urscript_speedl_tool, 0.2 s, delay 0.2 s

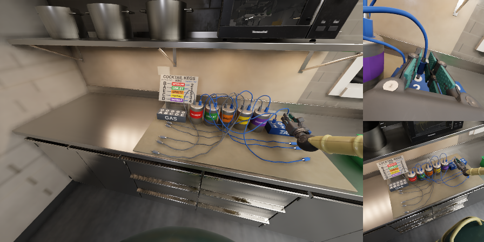R 694 458 652, 21 1 98, 98 0 -21, 18. Base. Camera 603, 0 60 80, 100 0 0

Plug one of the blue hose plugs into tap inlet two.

speedl(in_tool([-0.011, -0.002, 0.019, 0.01, 0.01, -0.01]), a=5)
rq_move(255)
set_base([0.000, 0.000, 0.00])
